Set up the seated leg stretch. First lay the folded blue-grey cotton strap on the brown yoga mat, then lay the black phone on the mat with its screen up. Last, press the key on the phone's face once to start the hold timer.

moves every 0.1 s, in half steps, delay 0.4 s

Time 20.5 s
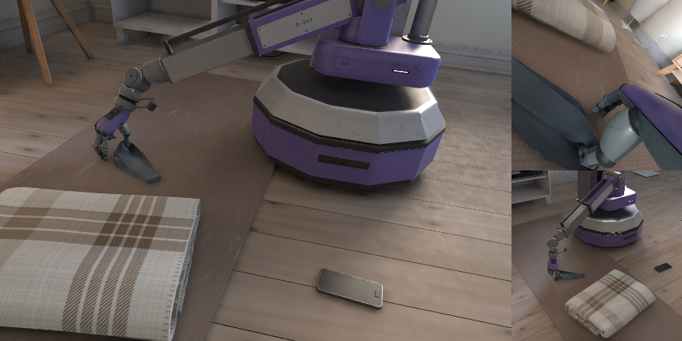C532 R403651510500600500436500423059t515511622i524584623m506585623r492531578l482532570e441591535

R503488497
R503486497
R505484496
R505482496
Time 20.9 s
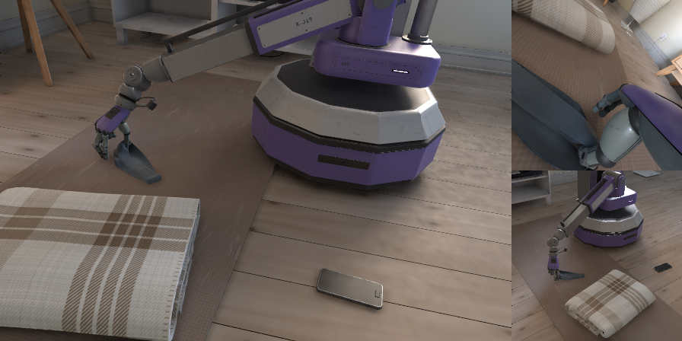C532 R403650510500600500436500423059t515511622i524584623m506585623r492531578l482532570e441589534

R507478494
R509474493
R510468491
R513462488
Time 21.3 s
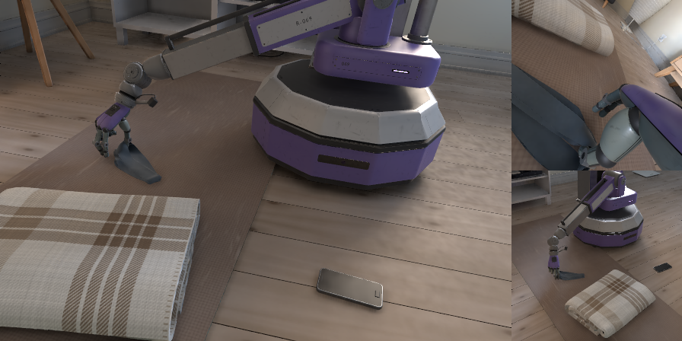C532 R404647509500600500436500423059t515511622i524584623m506585623r492531578l482532570e442587534

R517454485
R520450484
R520452484
R514470490
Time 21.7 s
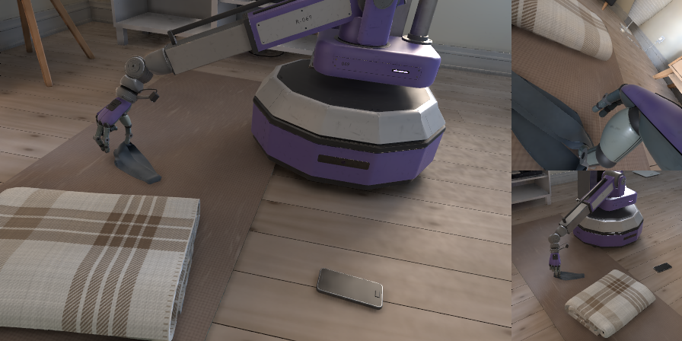C532 R406641507500600500436500423059t515511622i524584623m506585623r492531578l482532570e444582532

hold
R500496500
hold
hold
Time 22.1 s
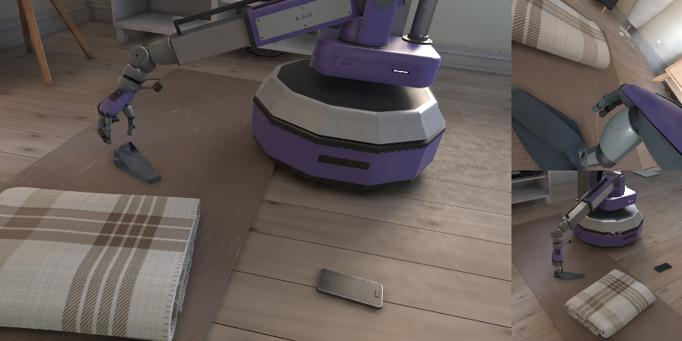C532 R410633505500600500436500423059t515511622i524584623m506585623r492531578l482532570e448574530

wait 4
R519472486t500497500i500504500m500503500
R540450472500498500500t500494500i500507500m500506500
R566440453500496500500t500491500i500510499m500509500
R582452442500494500500t500489500i500510498m500511500
R592466435500494500500
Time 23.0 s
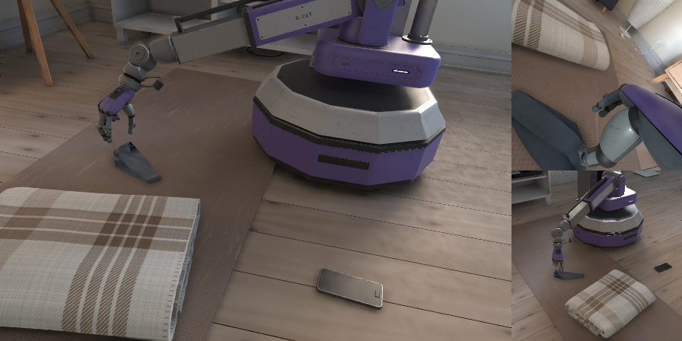C532 R411631504500600500436500423060t515510622i524585623m506585623r492531578l482532570e449573529

R596480434499492498500
R598492434499492498500
R599496431498492499500
R601498431498492501500
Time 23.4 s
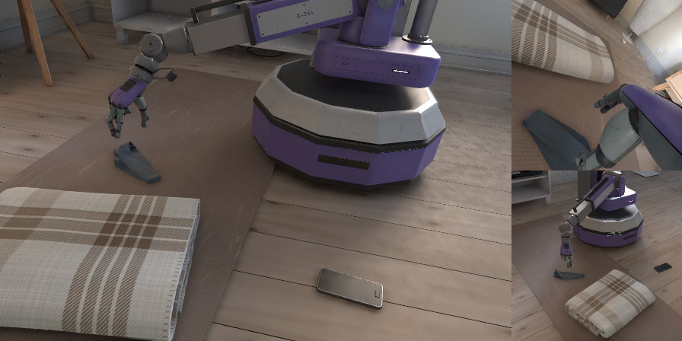C532 R425621493499600501438500421083t515499622i524596621m506597623r492531578l482532570e464564521

R599498431500492500500
R599500431499492498500
R597500432499492498500
R594500426499492498500
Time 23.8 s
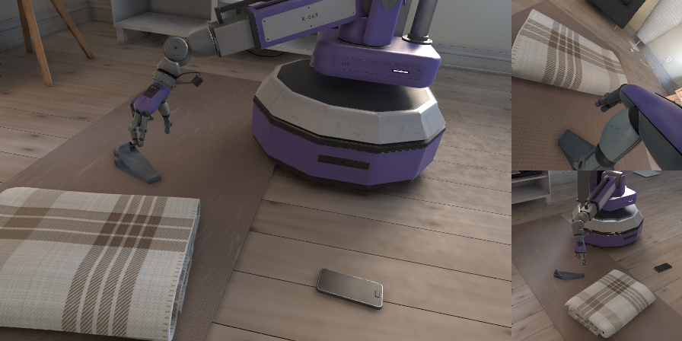C532 R445620480499600500443500418086t515497622i524597621m506598623r492531578l482532570e481562511

R586500422499492498500
R579500412498492499500
R574500407498490499500
R571498406498490501500
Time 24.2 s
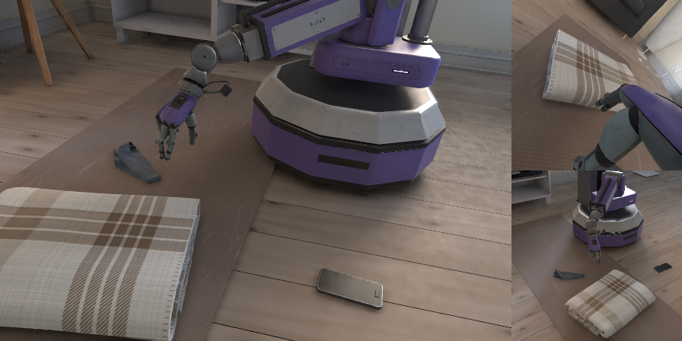C532 R464620466499600501447500415086t515497622i524597621m506598623r492531578l482532570e497562501

R574498407500492500500
R579498410499492498500
R582500413498492499500
R587500418498492499500
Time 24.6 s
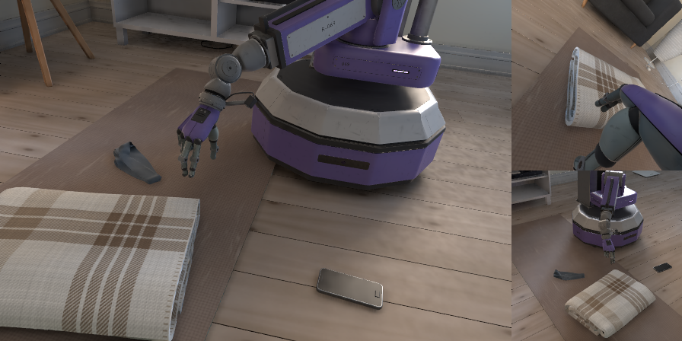C532 R479620448500600500452500412086t515497622i524597621m506598623r492531578l482532570e509562487

R590500421498492499500
R594498426499492498500
R597498432498494499500
R602498434498494499500
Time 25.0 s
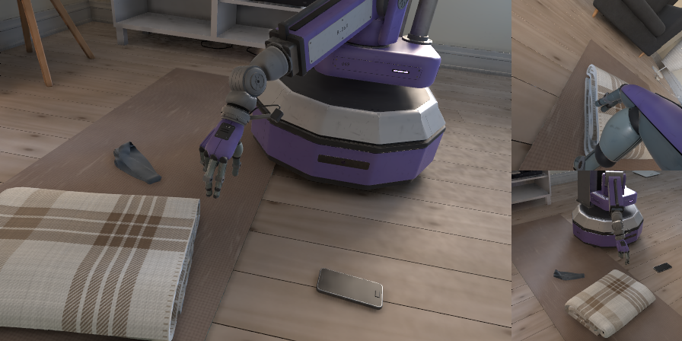C532 R496620430499600501457500410086t515497622i524597621m506598623r492531578l482532570e521561474

R604500440498492499500
R607500445500492500500
R609500451499494498500
R611504457499494498500
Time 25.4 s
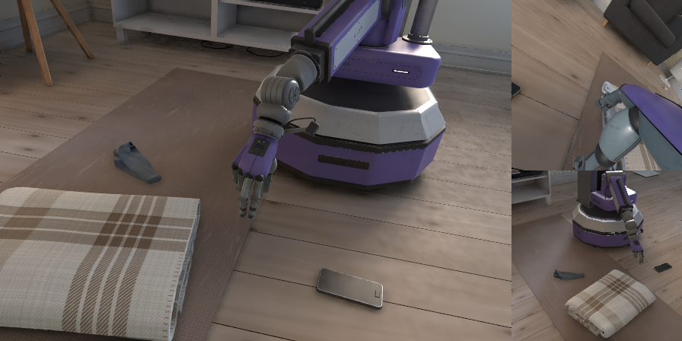C532 R515620416500600500461500408086t515497622i524597621m506598623r492531578l482532570e535561463

R613512465499494498500
R609528474499492498500
R600544481
R579558478499494498500
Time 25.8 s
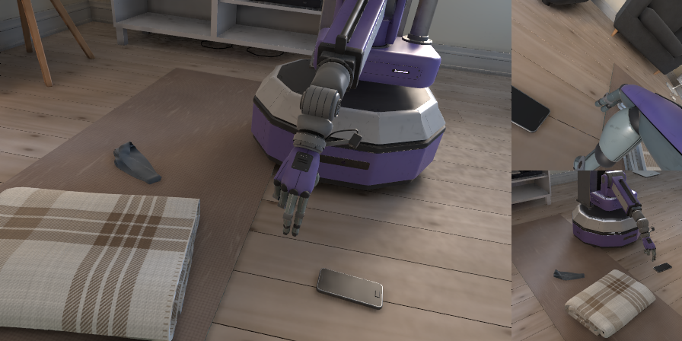C532 R536621406500600500465500406086t515497622i524597621m506598623r492531578l482532570e551562455

R559564473
R539562477
R526552482
R512530490
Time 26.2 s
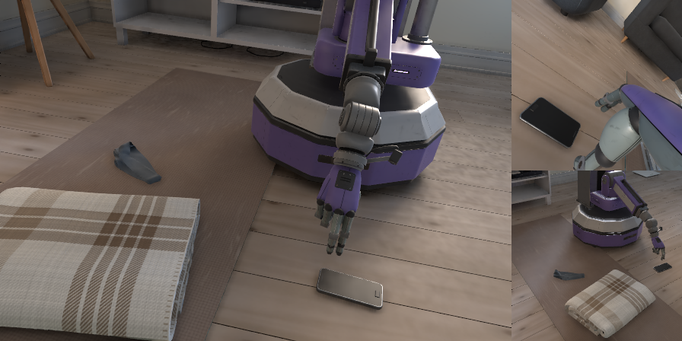C532 R556629401500600500469500405086t515497622i524597621m506598623r492531578l482532570e565568451

R505510496
hold
hold
hold
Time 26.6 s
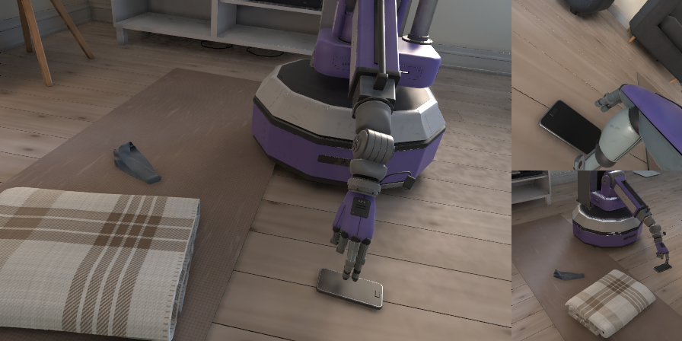C532 R562639397500600500470500405086t515497622i524597621m506598623r492531578l482532570e570577447

R502524491t500499500m500501500
R506548484t500505501i500497501m500498500r500500499l501500499
R505562482t500500499i500499501m500500499l501500500
R503558489t500503500i500498500m500499500
R501544496t501512500i499494501m500494500r500499497l501500498
R500532500t500499500i500501500m500499500r499500500l500501501
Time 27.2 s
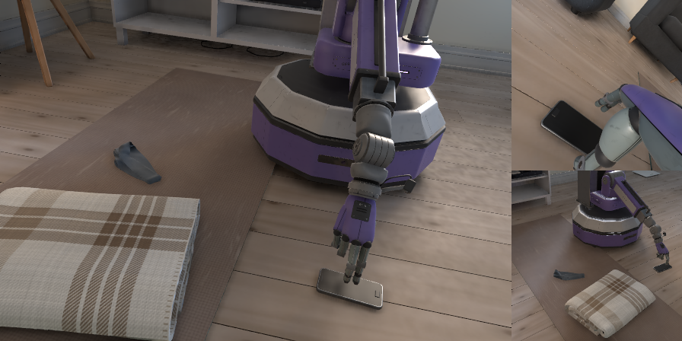C532 R562642396500600500470500405086t515497622i524597621m506598623r492531578l482532570e570581445

R500516500m500501500
Rr500500501
hold
Rt500494499
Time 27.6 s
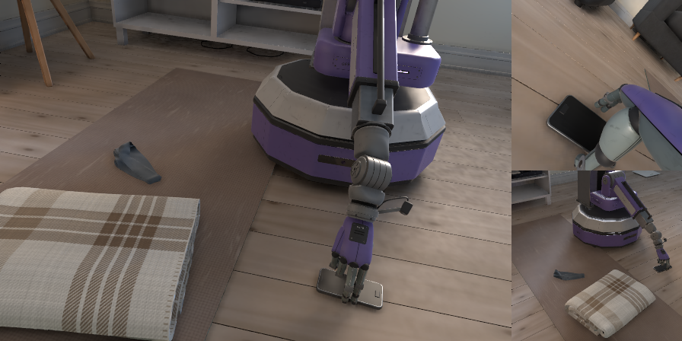C532 R563653394500600500470500405074t515505623i523593622m506594623r492531577l482532569e570590443

Rt500494499
Rt500502500i500497501m500497500
Rt500509500i500493501m500493500
Rt500512500i500491501m500490500
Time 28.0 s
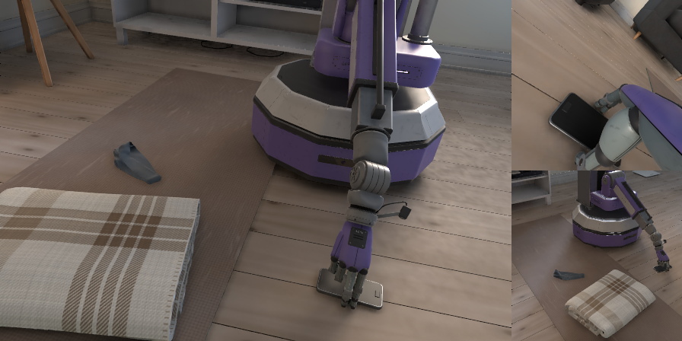C532 R563654394500600501470501405081t515501622i524597621m506597623r491531579l482533570e570590442

Rt500512500i500490501m500488500
Rt500511500i500496501m500489500
Rt500500501i500496501m500501500
Rt500504501i499494501m500500499r500499497l501499498
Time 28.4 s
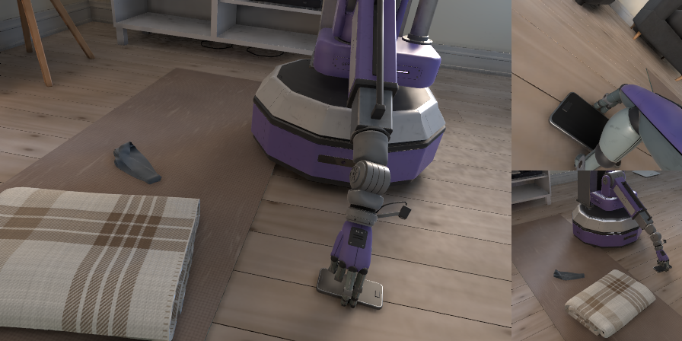C532 R563654394500600500470500405073t515503622i524590622m506592623r491531578l482533570e570590443

Rt501509500i499491500m500498500r500499496l501499496
Rm500496500r500499496l502499496
Rt501511499i500490500m500494500r500499496l502499496
Rt501512499r500499496l502500496
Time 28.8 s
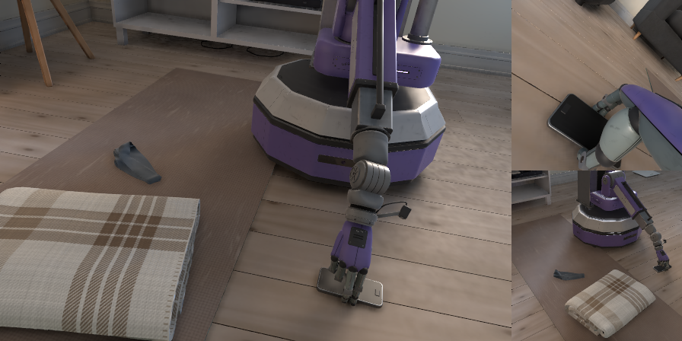C532 R563654394500600500470500405066t515507622i524587623m506588623r491531578l482532570e570590443

Rr500499496l501499496
Rr500499496l501499496
Ri499490500r500499496l500499496
hold
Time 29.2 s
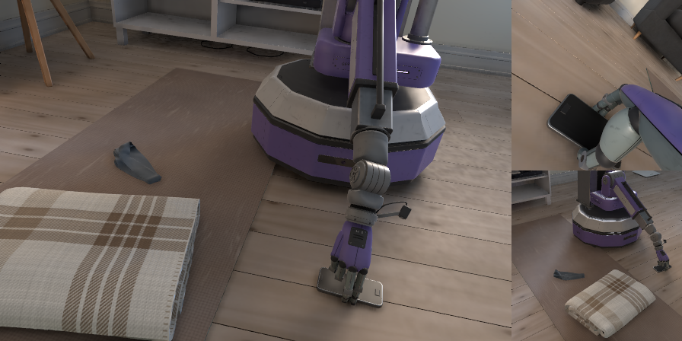C532 R563654394500600501470501405064t515507622i524585623m506586623r492530573l483531564e570590443

Rr500499496l500500498
Rr500499496l500501498
hold
R500496500
R500484500r500501498
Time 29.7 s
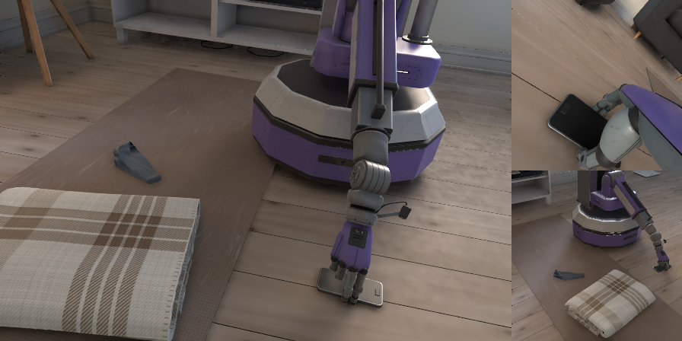C532 R563654394500600501470501405064t515507622i524585623m506586623r492528567l483530558e570590443

R500468500
R500450500
R500442500i499491500r500501497
R500442500
R500456500
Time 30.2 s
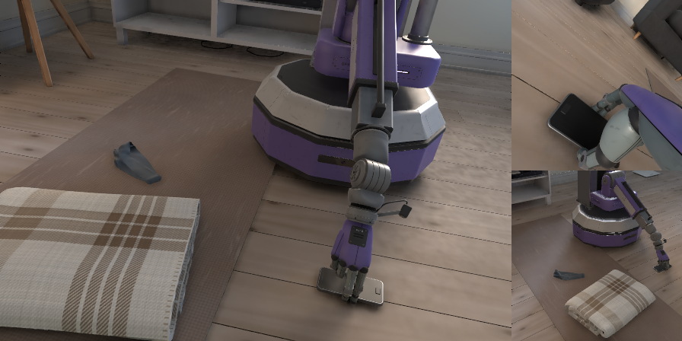C532 R563651394500600501470501405064t515507622i524585623m506586623r492528565l483531557e570588443

R500478500
hold
hold
R483490521498496501500
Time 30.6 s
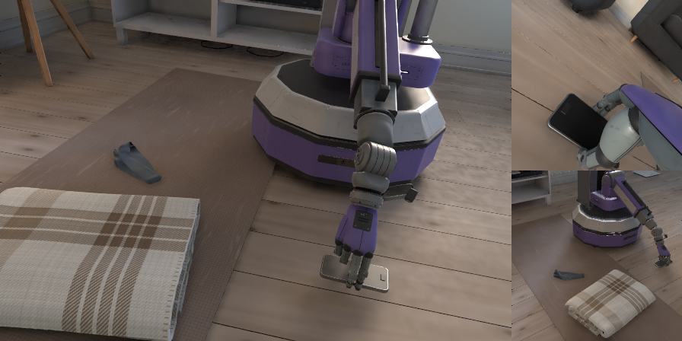C532 R563641394500600500470500405064t515507622i524585623m506586623r492529564l483531557e570579444

R463480546498490501500
R444474567500486500500
R433474574500482500500
R419476566500480500500
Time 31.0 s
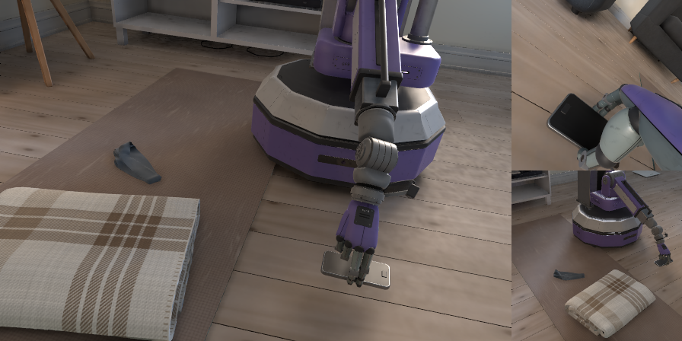C532 R562640395500600500471500404064t515507622i524585623m506586623r492529564l483531557e570578445

R403482554500476500500
R399490549502476499500
R401494554501474502500
R405496563501474502500
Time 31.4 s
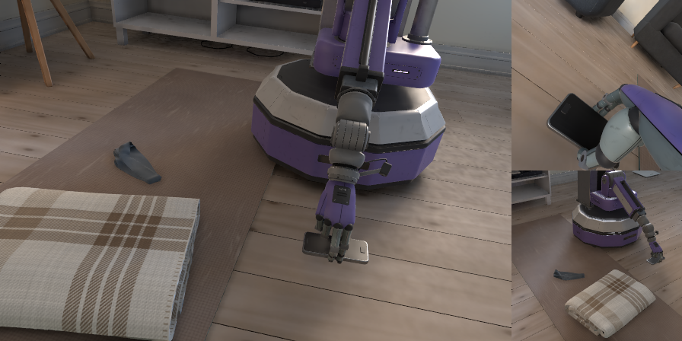C532 R549635409500600499482499402064t515507622i524585623m506586623r492529564l483531557e557574459

R408498571501476502500
R416500577502476499500
R421500584502476501500
R427500589502476501500
